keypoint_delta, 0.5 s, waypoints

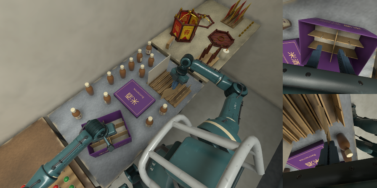R 245 849 509, -18 94 -27, 59 -12 -80, 2. L -138 807 185, 9 99 11, -92 13 -37, 40. Base. Camera 1008, 4 88 47, 100 -4 0

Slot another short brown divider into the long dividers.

R436478483429434427419427433 L477497492590472599581424563 B500500500
